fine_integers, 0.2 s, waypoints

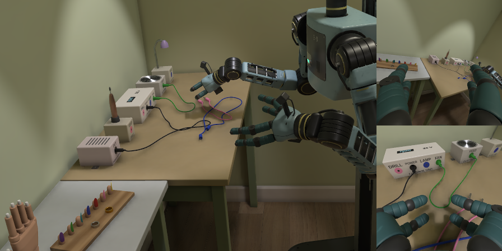R 491 -451 880, 69 -49 -53, -58 -82 0, 35, tips 19 -26 110, 19 26 110, -19 26 110, -19 -26 110. L 388 370 1069, 71 -70 -7, -65 -69 32, 112, tips 19 66 131, 19 -66 131, -19 -66 131, -19 66 131. Base. Camera 558 1483 1528, -1 -93 -38, -99 6 -11
49071,-45114,87996,23992,-7559,13274,3534,1857,-2555,10988,1857,2599,11029,-1857,2561,10988,-1857,-2569,10997,38753,37045,106860,18377,-4212,14934,11170,1857,6611,13104,1857,-6614,13101,-1857,-6614,13101,-1857,6614,13101,0,0,0

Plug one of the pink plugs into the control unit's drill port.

48903,-45477,87899,24018,-7600,13297,3514,1857,-2534,11027,1857,2611,11020,-1857,2601,10935,-1857,-2639,10998,38518,36603,107097,18383,-4224,14966,11170,1857,6612,13103,1857,-6616,13100,-1857,-6616,13100,-1857,6616,13100,125,73,-35
